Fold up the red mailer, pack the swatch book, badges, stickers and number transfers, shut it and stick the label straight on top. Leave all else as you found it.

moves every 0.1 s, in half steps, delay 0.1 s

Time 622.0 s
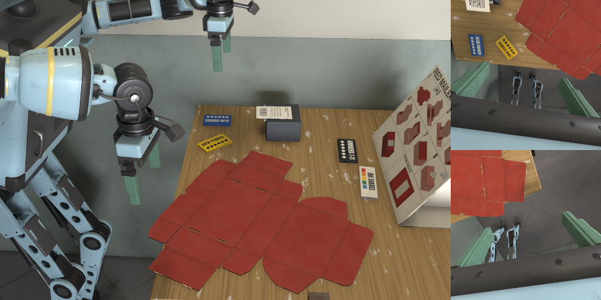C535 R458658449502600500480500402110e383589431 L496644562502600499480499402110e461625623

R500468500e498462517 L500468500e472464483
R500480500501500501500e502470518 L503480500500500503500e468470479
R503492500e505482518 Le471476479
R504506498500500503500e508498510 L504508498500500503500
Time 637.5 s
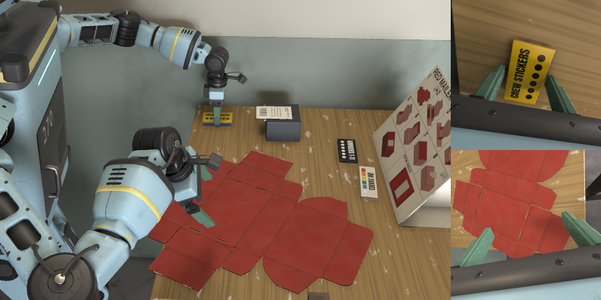C535 R489680458541587528505528404110e437652375 L491725619500600500495500400072e418645625

hold
hold
L500488500
L500464500
R497506500500500500460 L501440493499500499460
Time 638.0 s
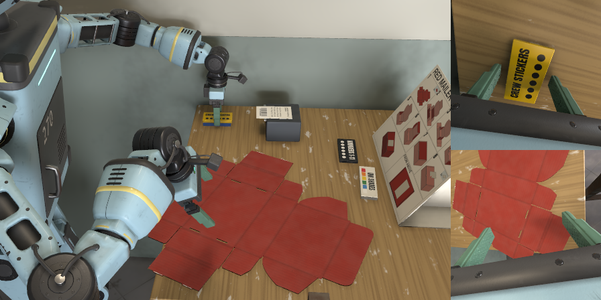C535 R489680458541587528505528404110e437652375 L491725619500600500495500400077e418645625

R492520503501500499460 L502428474497502494460
R487530505503498497460 L503442446494502492460
R487532505503498497460 L507474418492502488460
R489532503504498498460 L509498400489504485460e501502499
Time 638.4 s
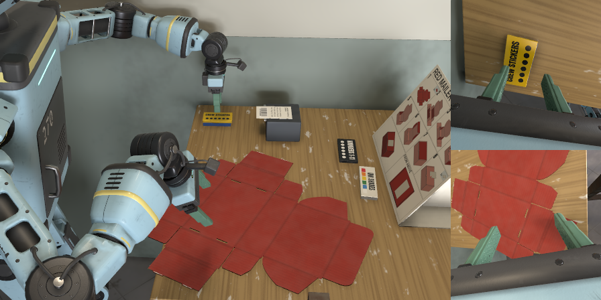C535 R487684459542586529506529405080e436654374 L491711613504600498494498400046e415640628

R490530505504498498460 L508506396489504485469e504504496
R489530506501498499460 L508504396489504485500e507510493
R487532505501498499463 L508506393488504484500e511516491
R487530505503500497500 L509504395489504482500e514516488
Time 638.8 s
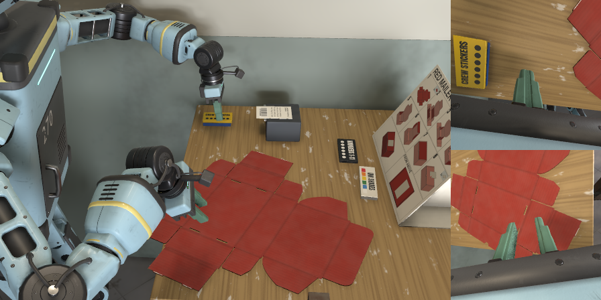C535 R485691460542585531508531405022e432657373 L493711590515598490491492401000e416642627

R487530505503500497500 L509504395489504482500
R487528505504498498500 L509502395489504482500
R489532503503498500500 L508506396489504485500
R489532503503498497500 L509502398488504484500
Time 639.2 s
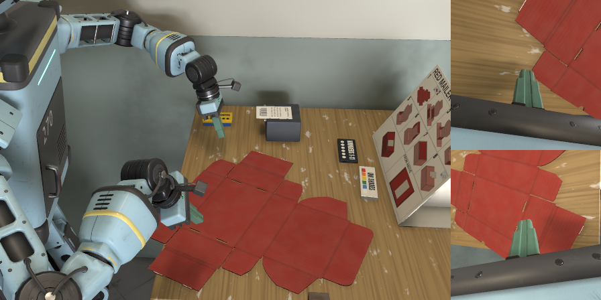C535 R482697461543584534509533406000e429660372 L495712567528594482486485402000e420646623

R489532506 L508502396489504482500
R487530505503498497500 L508502396489504482500e529524465
R487530505504498498500 L509504395488504484500
R487530505 L509502395488504484500
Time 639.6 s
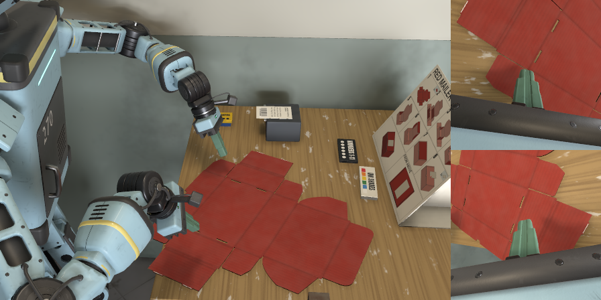C535 R480704462544582536511535407000e426663372 L497713543539588473481479404000e426652616

R489532506503500497500 L506504395491504483500
R489530506503498497500 L506502398491504483500
R487530505503498497500 L508502396489502482500e523536442
R490524502 L506500419491502486500
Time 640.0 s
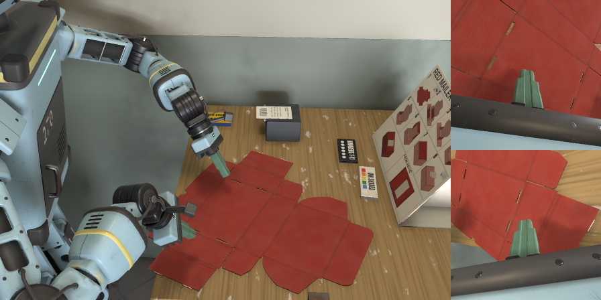C535 R477711463545581538512536408000e423666371 L498713520548581465475474407000e432660605

L501500463
R500502500
L500500503
hold
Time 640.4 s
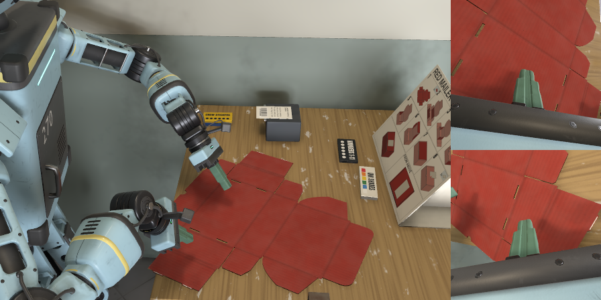C535 R476714464546580539513537408000e421667371 L499713510552576462473472408000e434664599

R500500500
Re506494497
Re515480495
Re522468493
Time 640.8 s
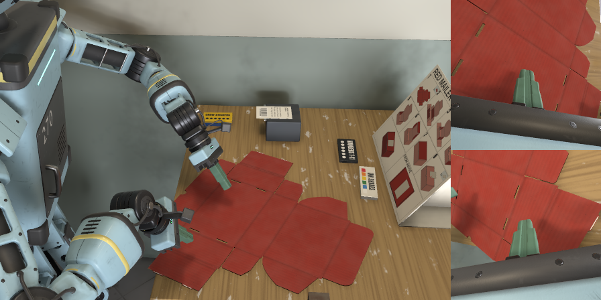C535 R476714464546580539513537408000e421667371 L499713510552576462473472408000e434664599

Re525462493
Re527460494
Re525462496
Re524464497
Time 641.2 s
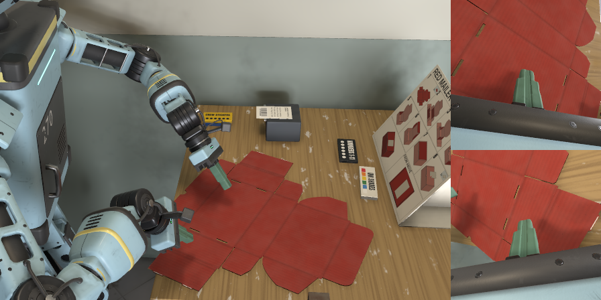C535 R476714464546580539513537408000e427659370 L499713510552576462473472408000e434664599

Re525464499
Re524462500
Re524462503
Re524462503
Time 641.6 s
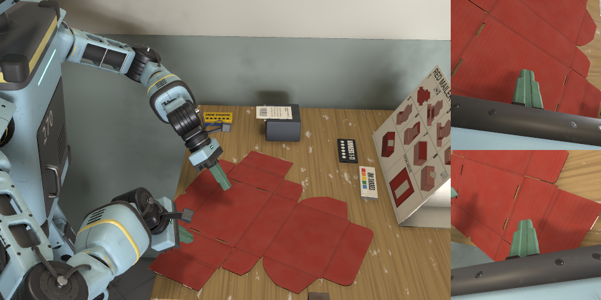C535 R476714464546580539513537408000e432651370 L499714510552576462473472408000e434664599

Re524464506 L500502500500500500500
Re524462506 L500500500
Re524462509
Re517472508
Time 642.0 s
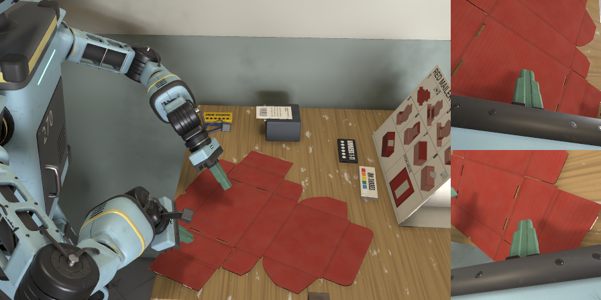C535 R476714464546580539513537408000e438643371 L499713510552576462473472408000e434664599

hold
R501500499
hold
hold
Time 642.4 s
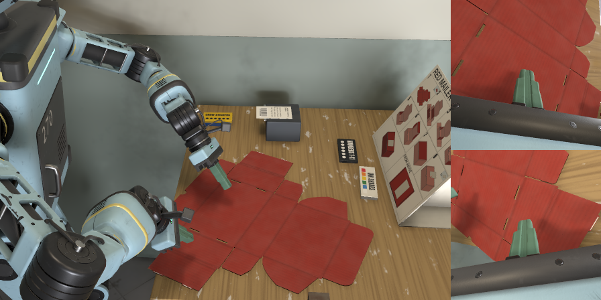C535 R476714464546580539513537408000e440640373 L499713510552576462473472408000e434664599

R500502500 L501502499
R496518502 L500518492
R494534503 L498536485
R494540503 L499544483
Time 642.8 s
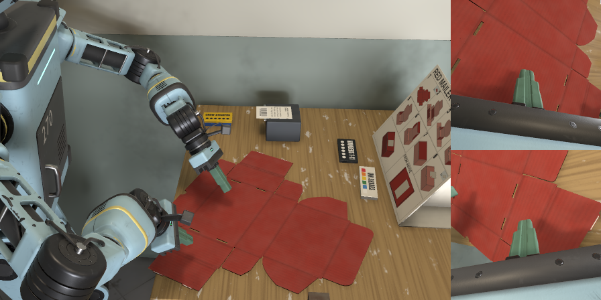C535 R475717464546580539513537408000e440641373 L499716508552576462473472408000e434665598

R494540503 L502542483
R497532503e503516508 L499534489
R499524501e505510507 L500524497
R500520500 L500520500
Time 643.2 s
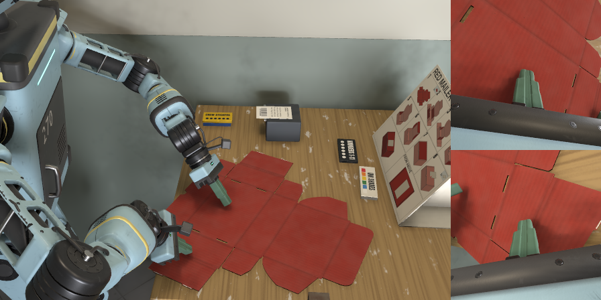C535 R475725465546580539513537408000e440646375 L499724506552576462473472408000e433670593

R499520499 L499520501
R501512499 L500512500
hold
hold
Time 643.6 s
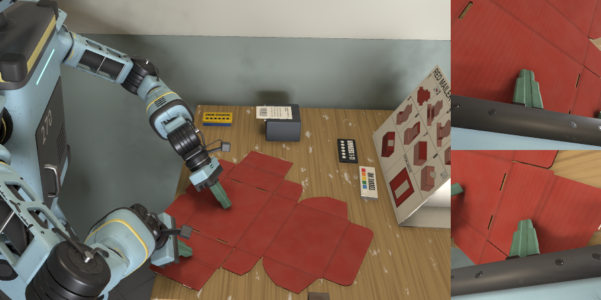C535 R474727465546580539513537408000e440648375 L499726506553576461473472408000e432671593

R492510517 L477510522
R485510535 L456510546e470498551
R482512546 L442510558e462494560
R483510549 L441512560e458494559
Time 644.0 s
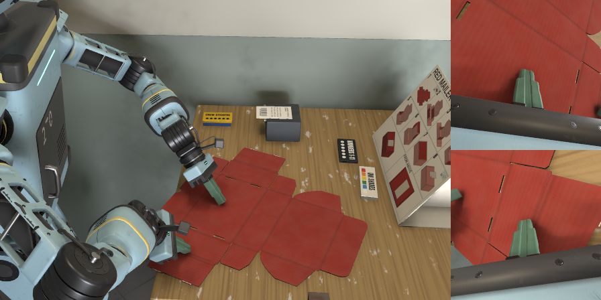C535 R473727468546580538513537408000e441649377 L494726511554575461472472408000e429671598

R483510552 L443512559
R484512550 L445512558
R487512550e522522541 L443510557
R487512553e521520543 L442512558
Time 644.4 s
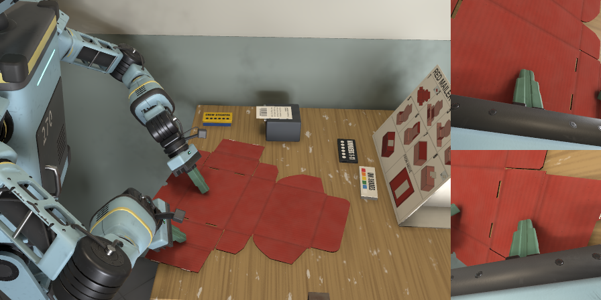C535 R469727478546580538513536408000e445654385 L482726523554574461472472408000e419669610

R501500501500500500514 L501500501500500500500
R503500497500500500505
hold
hold
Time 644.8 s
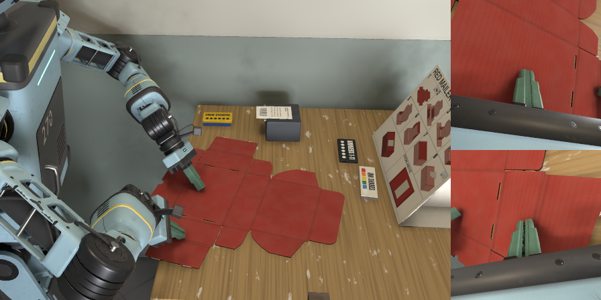C535 R469726479546580539513537408000e447654387 L481726525555574461472472408000e416669613

hold
L499502501
R500508500 L500506500
R500512503 L499510501
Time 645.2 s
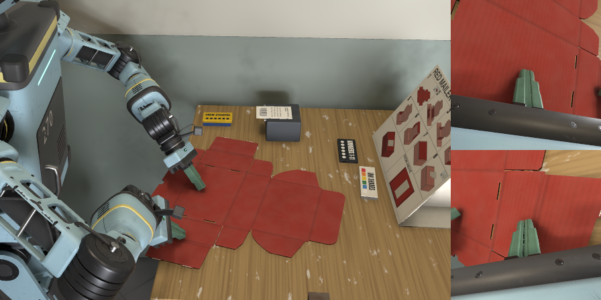C535 R469726479547580539513537408000e447654386 L481726525554574461472472408000e416669613

R499510510 L488510511
R497510519499500501500 L476510521
R493510526 L466510529
R491510527 L463510529
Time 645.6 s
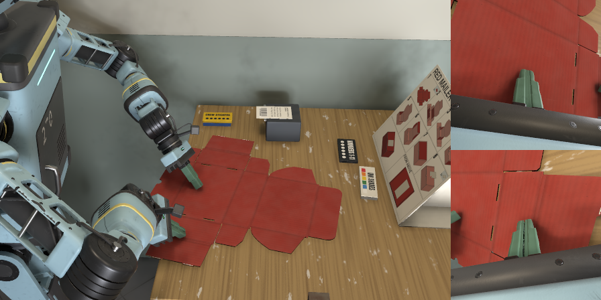C535 R469727481547580538513536408000e447655388 L478726527555574461472472408000e414668615

R493510529 L465510530
R494510527 L466510529
R494510527e510510525 L466510529
R496510526e510508525 L467510527
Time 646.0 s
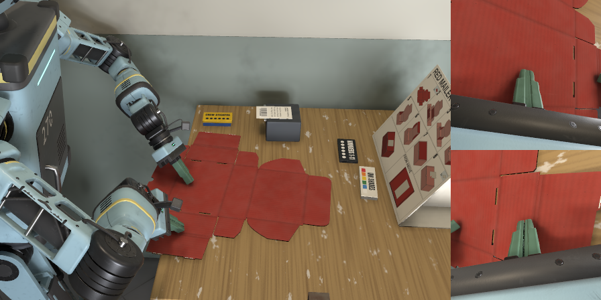C535 R468727486547580538513536408000e449657392 L471726533555573461472472408000e407667620

R497510519e506508517 L477510520
R498510509e502506507
hold
hold
R499510507 L486508506
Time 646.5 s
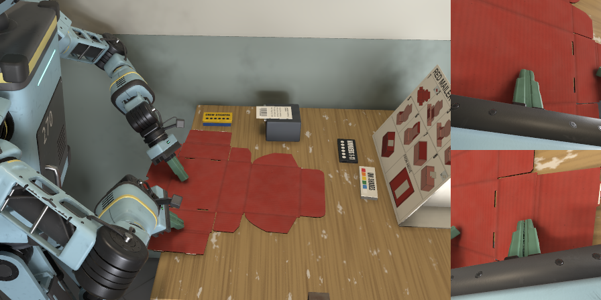C535 R468727489547580538513536408000e450658396 L468726535555573460472472408000e404665623

R501510511 L478508510
L481508509
hold
hold
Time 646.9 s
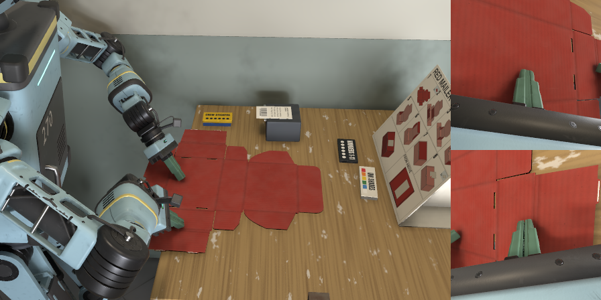C535 R468727490547580538513536408000e451658396 L466726536555574461472472408000e402665625

hold
Le511490499
Le523480502
Le528474501
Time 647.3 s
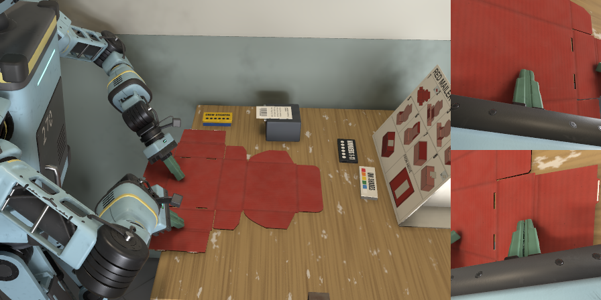C535 R468727490547580538513536408000e451658396 L465726536555574461472472408000e402664625

Le528472501
Le530472500
Le531472498
Le531472496
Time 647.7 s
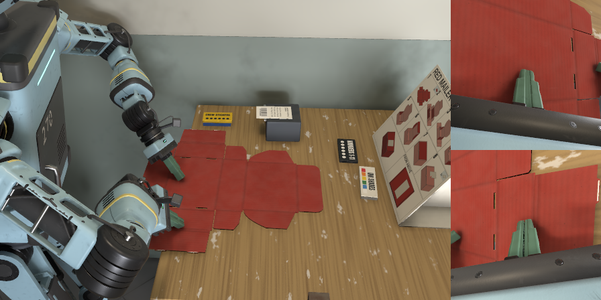C535 R468727490547580538513536408000e451658396 L465726536555574461472472408000e408658625

Le531472496
Le531472493
L499508501500500503540e531472493
R503490503502504504500 L499502501500500503540e524474495
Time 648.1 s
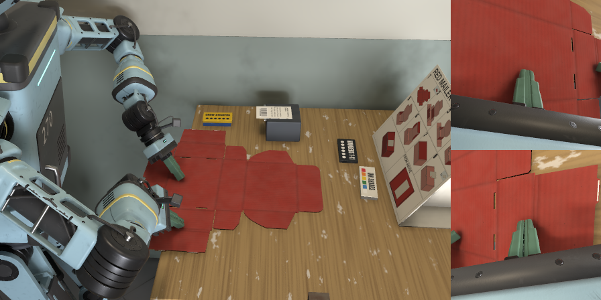C535 R468727490547580538513536408000e451658396 L465726536555574461472472408000e415652625

R507458501505508510500 L497494503500498503540e511482499
R515450495511514515500 L499490510501498501540e502486504
R518472492514518521500 L497486503503498500540
R522492490515520525500 L494486497504498498537
